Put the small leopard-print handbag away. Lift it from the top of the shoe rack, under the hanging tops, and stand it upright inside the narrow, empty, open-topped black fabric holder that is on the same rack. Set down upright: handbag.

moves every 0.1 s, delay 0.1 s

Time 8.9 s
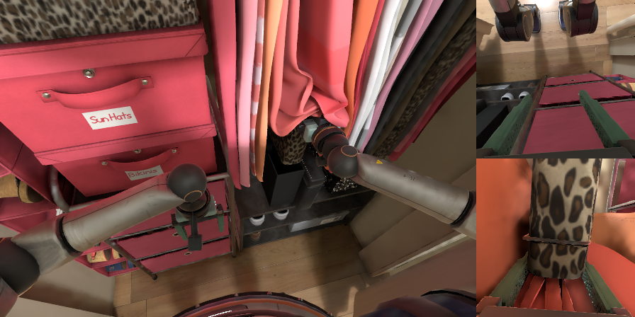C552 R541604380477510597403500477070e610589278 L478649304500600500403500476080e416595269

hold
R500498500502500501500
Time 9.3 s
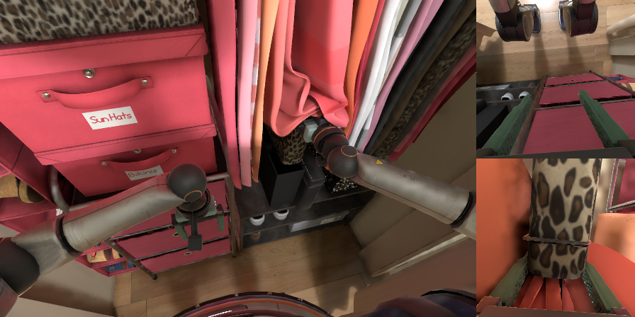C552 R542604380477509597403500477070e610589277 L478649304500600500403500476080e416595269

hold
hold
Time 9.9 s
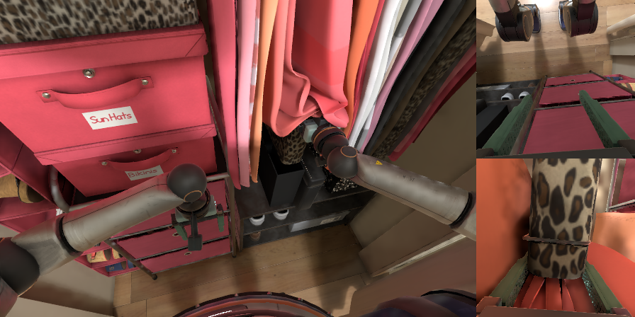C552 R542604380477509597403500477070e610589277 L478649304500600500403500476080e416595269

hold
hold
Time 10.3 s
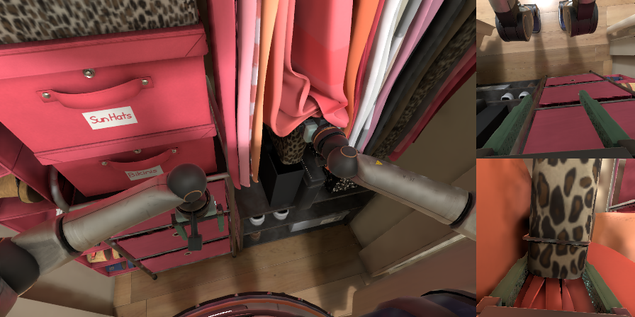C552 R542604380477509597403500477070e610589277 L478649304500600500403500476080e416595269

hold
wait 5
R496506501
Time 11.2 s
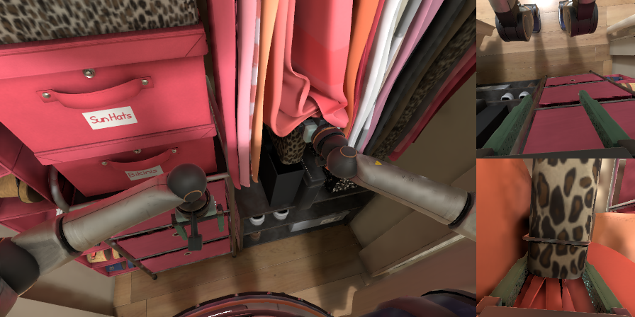C552 R541605381477509597403500477070e609590277 L478649304500600500403500476080e416595269

R498523500500500500500
R499532502498500500500e492510499
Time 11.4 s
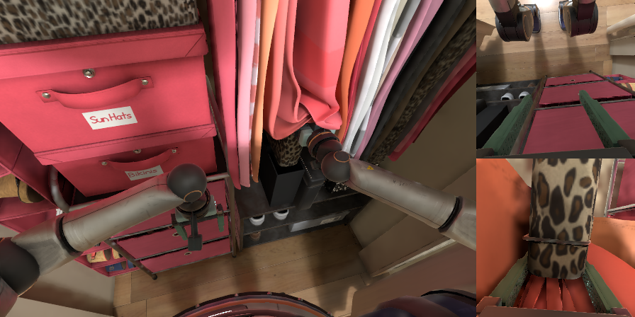C552 R540609381477509597403500477070e607593277 L478649304500600500403500476080e416595269

R497539504496500499500e489510502
R496543505495500499500e485514501
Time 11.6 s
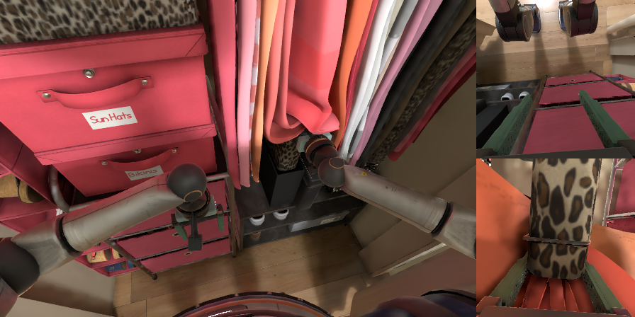C552 R539616381477510597403500477070e605596277 L478649304500600500403500476080e416595269

R496544506494500499500e483515501
R497546505494500499500e482514501
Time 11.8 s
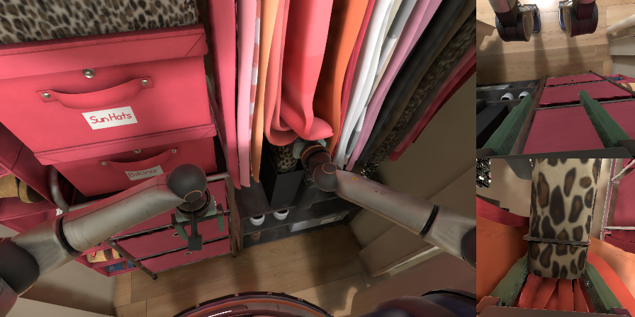C552 R539626382477514596403500477070e602599277 L478649304500600500403500476080e416595269

R498544505495500499500e481513502
R498542505495500498500e481513502
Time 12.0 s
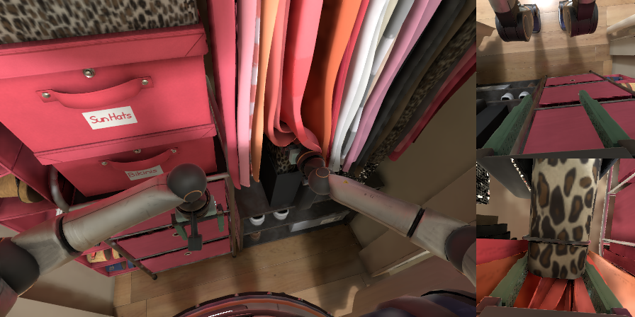C552 R538636384477519595403500477070e597602277 L478649304500600500403500476080e416594269

R498538505495500498500e481512502
R499530503497500500500e483510500
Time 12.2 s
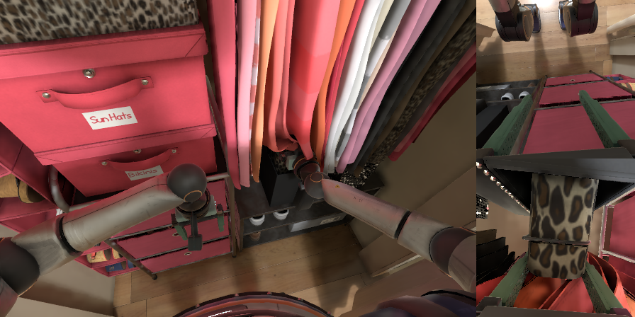C552 R537646385478523595403500477070e593605278 L478649304500600500403500476080e416595269

R500522500499500500500e487508499
R501518499e489506498
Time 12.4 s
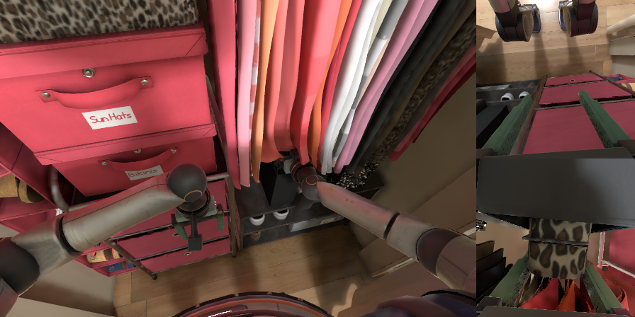C552 R537653386477526594403500477070e589607278 L478649304500600500403500476080e416594269

R501513500e491505499
R500506500e495503499
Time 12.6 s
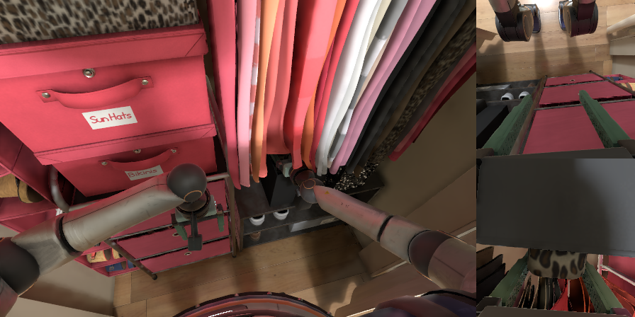C552 R537657386477526594403500477070e586608278 L478649304500600500403500476080e416594269

hold
hold
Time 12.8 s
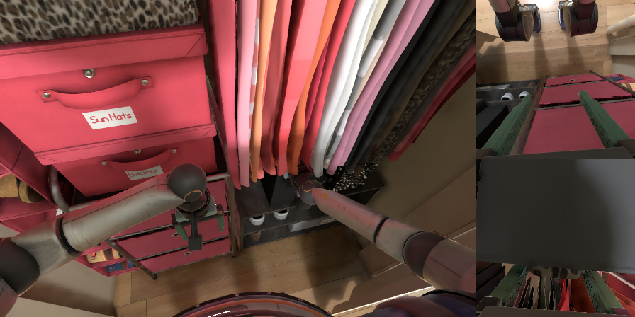C552 R537659386478526594403500477070e585609278 L478649304500600500403500476080e416595269

hold
R500500499499500500510
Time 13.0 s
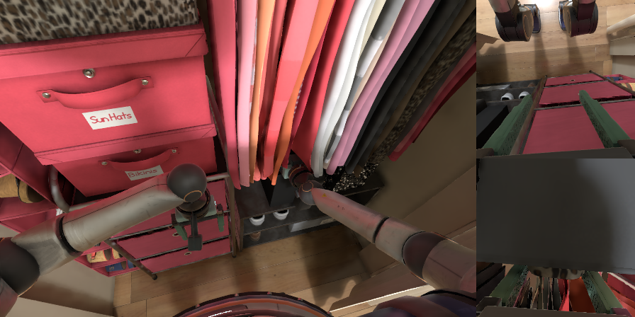C552 R537659386478526594403500477070e585609278 L478649304500600500403500476080e416595269

R500501500498500500506
hold
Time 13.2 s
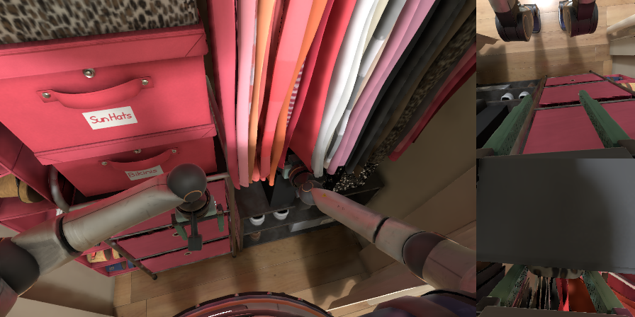C552 R537659386478526594403500477076e585609278 L478649304500600500403500476080e416595269

R502499494
R504497485
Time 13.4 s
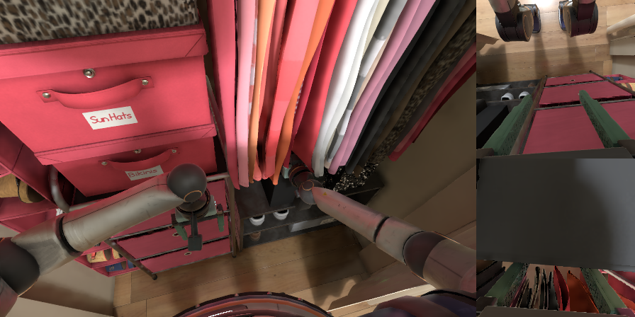C552 R537659386478527594403500477076e585609278 L478649304500600500403500476080e416595269

R505495475
R507493467499501500500
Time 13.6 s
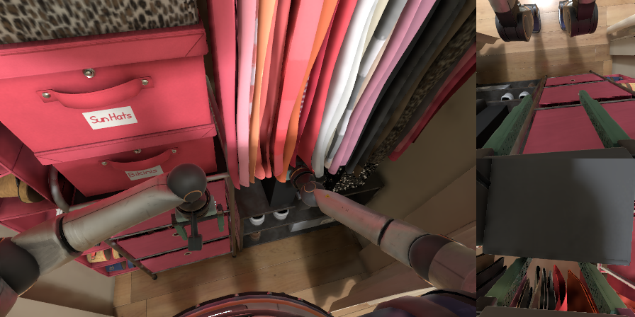C552 R538659383478528593403500477076e588609276 L478649304500600500403500476080e416595269

R506494461497503500500
R504497455494505499503e523492480
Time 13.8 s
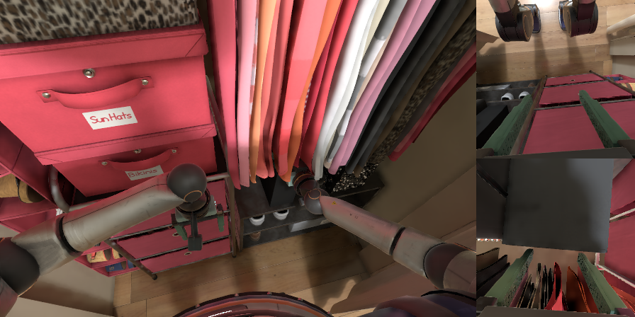C552 R539658378478528593403500477076e593608271 L478649304500600500403500476080e416595269

R503501451492507499500e519492482
R503503449491508499500
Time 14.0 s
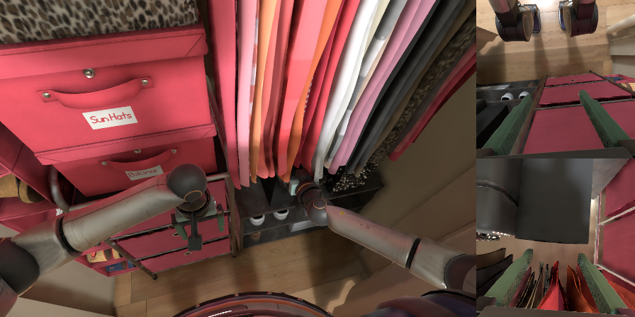C552 R540656366482533593402499481079e598606267 L478649304501600500403500476080e416595269

R502503450491508498500
R502502454491507498500
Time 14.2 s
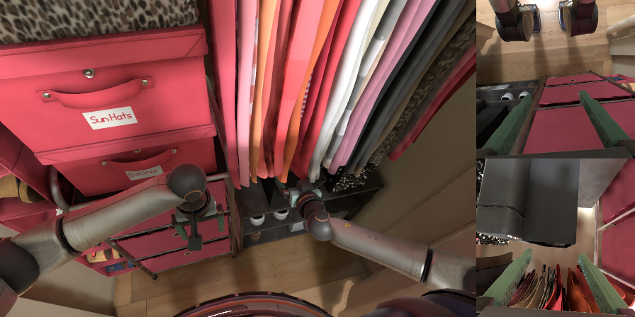C552 R541657355488539591401499487079e602605262 L478649304500600500403500476080e416595269

R502502462493506499500
R501502474495504499500
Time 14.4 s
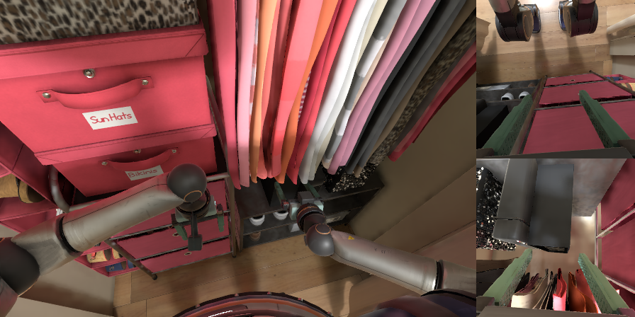C552 R542657345493546589400500492079e603605258 L478649304500600500403500476080e416595269

R500501487497503500500
R500500496
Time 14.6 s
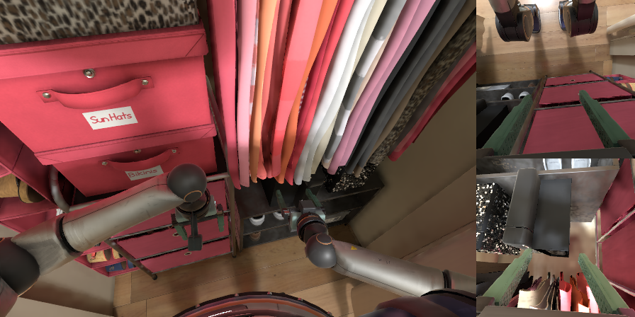C552 R542658338496549587400500495079e604605255 L478649304500600500403500476080e416595269

R500500499
hold
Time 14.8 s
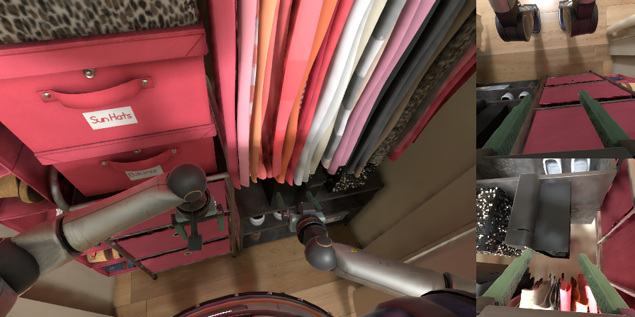C552 R542658337497550586400500497079e604605255 L478649304500600500403500476080e416595269

hold
hold
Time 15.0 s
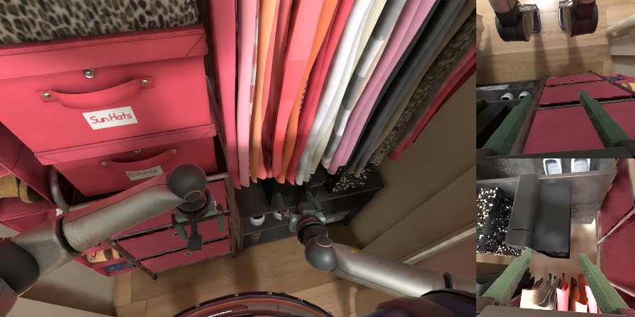C552 R542658337497550586400500497079e604605255 L478649304500600500403500476080e416595269

hold
hold
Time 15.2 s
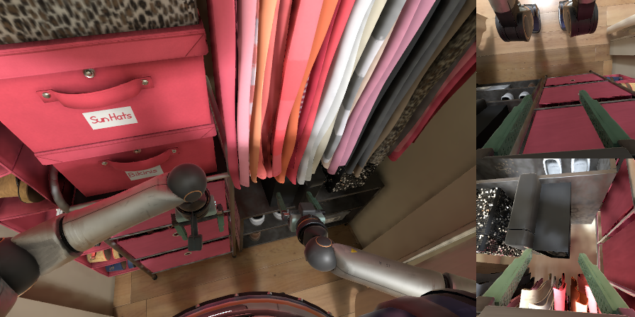C552 R542658337497550586400500497079e604605254 L478649304500600500403500476080e416595269

hold
hold
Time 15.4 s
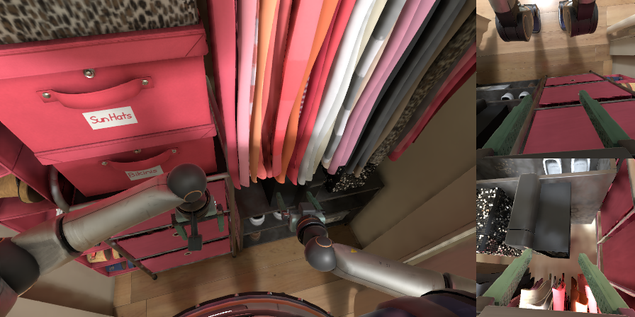C552 R542658337497550586400500497079e604605254 L478649304500600500403500476080e416595269

hold
hold
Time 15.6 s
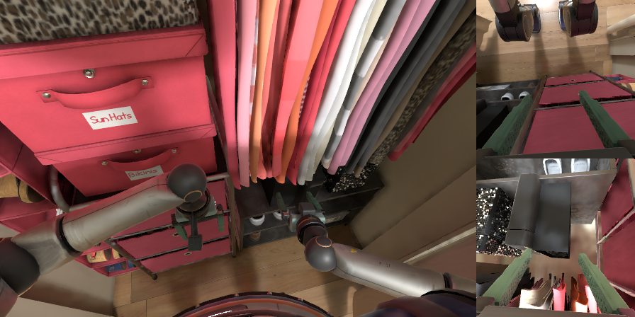C552 R542658337497550586400500497079e604605254 L478649304500600500403500476080e416595269

hold
hold
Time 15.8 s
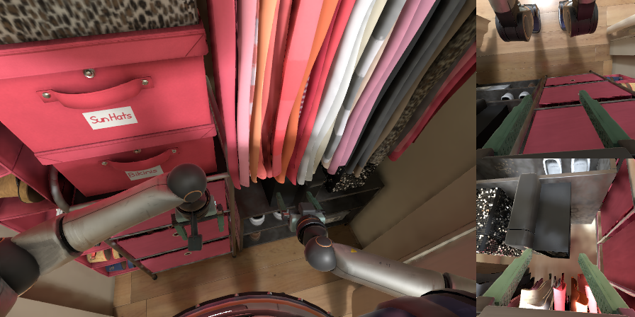C552 R542658337497550586400500497079e604605255 L478649304500600500403500476080e416595269

hold
hold
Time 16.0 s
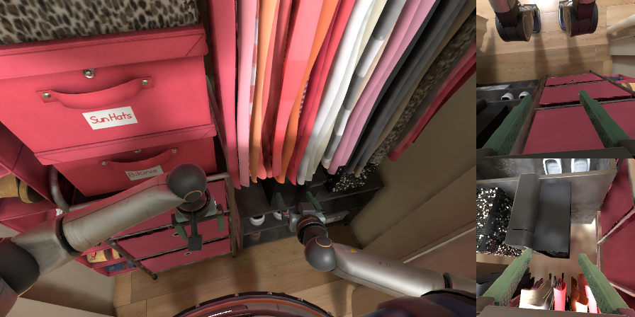C552 R542658337497550586400500497079e604605255 L478649304500600500403500476080e416595269

hold
hold
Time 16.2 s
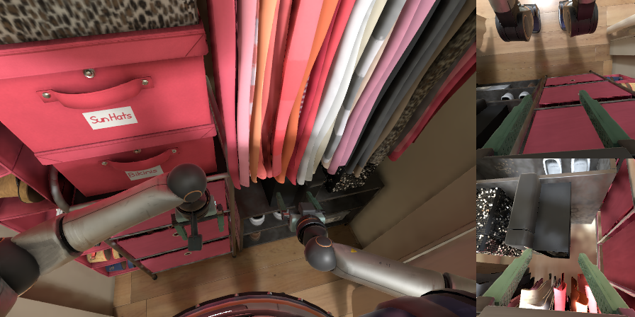C552 R542658337497550586400500497079e604605255 L478649304500600500403500476080e416595269

hold
hold
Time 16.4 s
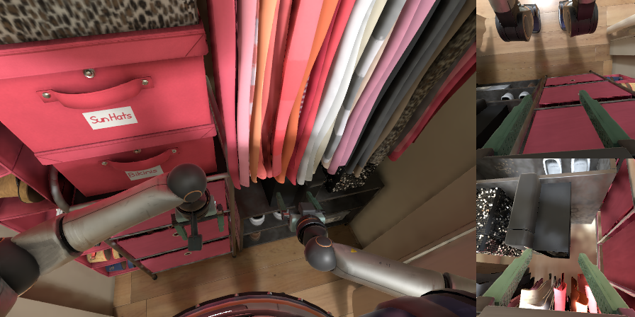C552 R542658337497550586400500497079e604605255 L478649304500600500403500476080e416595269

hold
hold
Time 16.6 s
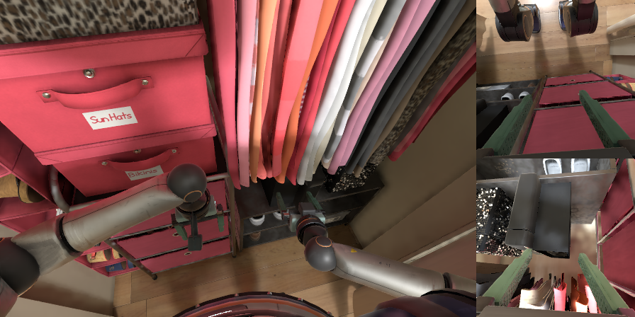C552 R542658337497550586400500497079e604605255 L478649304500600500403500476080e416595269

hold
hold
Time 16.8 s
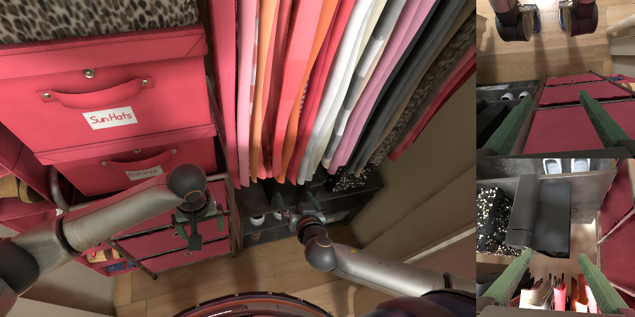C552 R542658337497550586400500497079e604605255 L478649304500600500403500476080e416595269

done
